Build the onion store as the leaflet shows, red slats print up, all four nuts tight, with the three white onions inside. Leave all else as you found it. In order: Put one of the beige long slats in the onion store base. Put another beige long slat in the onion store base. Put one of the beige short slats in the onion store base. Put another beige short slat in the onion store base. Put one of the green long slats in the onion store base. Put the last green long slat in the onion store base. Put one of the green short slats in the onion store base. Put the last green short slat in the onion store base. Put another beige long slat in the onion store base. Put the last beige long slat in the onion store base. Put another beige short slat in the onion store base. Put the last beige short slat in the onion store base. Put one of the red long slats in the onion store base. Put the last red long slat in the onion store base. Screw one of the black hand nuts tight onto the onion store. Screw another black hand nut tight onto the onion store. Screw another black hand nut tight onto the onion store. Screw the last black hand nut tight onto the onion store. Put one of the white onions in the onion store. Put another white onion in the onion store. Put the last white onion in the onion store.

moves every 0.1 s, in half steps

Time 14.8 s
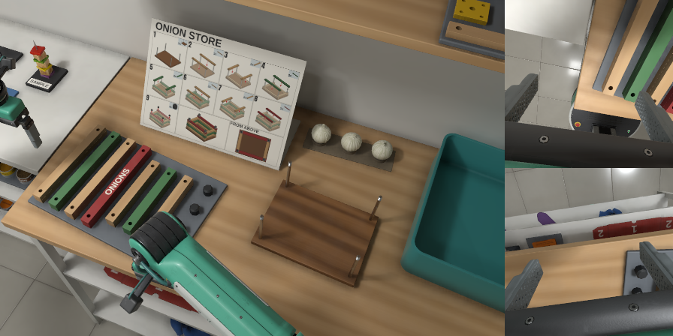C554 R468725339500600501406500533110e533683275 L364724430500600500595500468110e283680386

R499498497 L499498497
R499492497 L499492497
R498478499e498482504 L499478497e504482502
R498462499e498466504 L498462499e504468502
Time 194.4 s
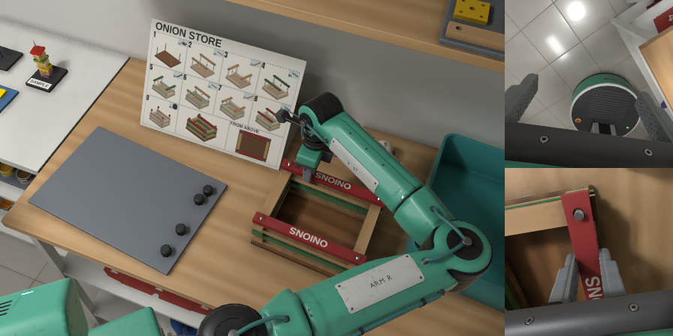C554 R540737418500600501541499591023e589685340 L324714380500600500591500542110e294671292

hold
hold
R499496497
R501490498
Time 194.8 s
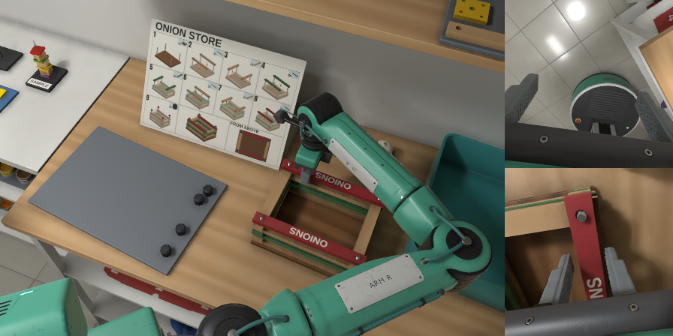C554 R539737418500600501541499591036e589685340 L324714380500600500591500542110e294671292

R501476498
R492464503502496501500
R477458512502490501500
R454468523500478500500
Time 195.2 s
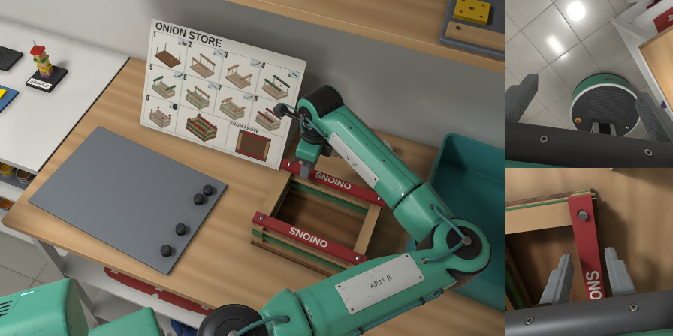C554 R538731419500600501538499593036e589685342 L324714379500600500591500542110e294671292

R429486531498466499500
R411502527498456499500e460490574
R401512519500450500500e458488569 Le502496501
R398520506502448501500
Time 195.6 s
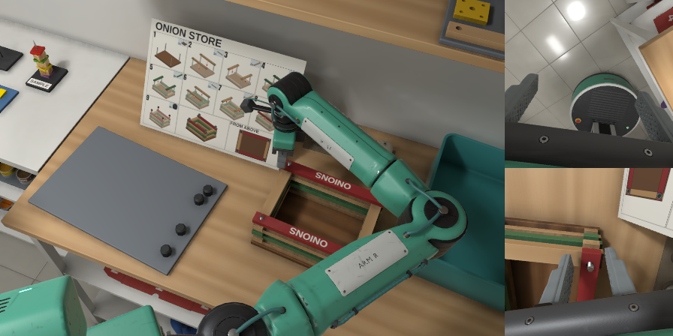C554 R521731425500600500509500600036e581683355 L324714380500600500591500542110e294670292

R398524497502448501500
R398530488500448500500
R400536483500450500500
R403538478500450500500
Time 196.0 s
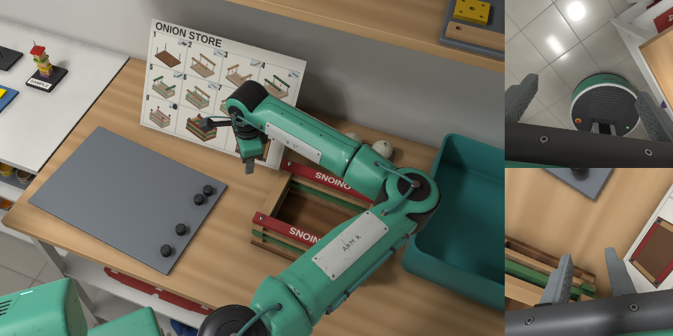C554 R500738424500600500472500596036e572683367 L324714380500600500591500542110e294670292

R403538476500450500500
R410538475499454502500e450500547
R421538475499460502500e451504546
R443536481500470500500e460508535
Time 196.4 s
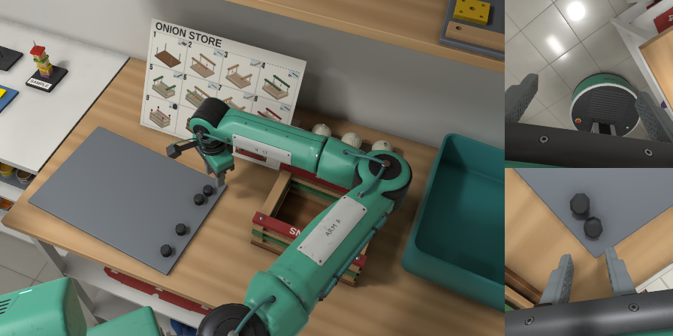C554 R483745420500600500444500583036e562684376 L324714380500600500591500542110e294670292

R464532488500482500500
R483522494501492503500
hold
hold
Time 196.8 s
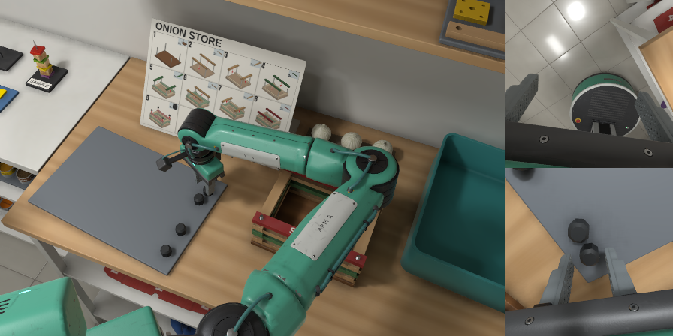C554 R476751418500600500435500576036e559686379 L324714380500600500591500542110e294670292

R499496497500500500500
hold
R502502501
R507512503
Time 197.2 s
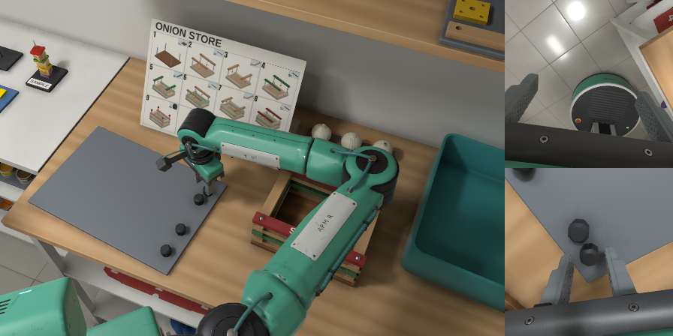C554 R476751418500600500435500576036e559686379 L324714379500600500591500542110e294670292

R509522504500502500500
R507526503
R505526502
R503524499
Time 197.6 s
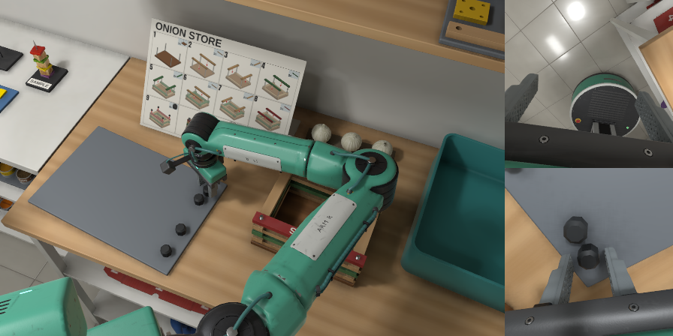C554 R477757420500600500436500576036e559687379 L324714380500600500591500542110e294670292

R501516498
hold
R499500497
hold
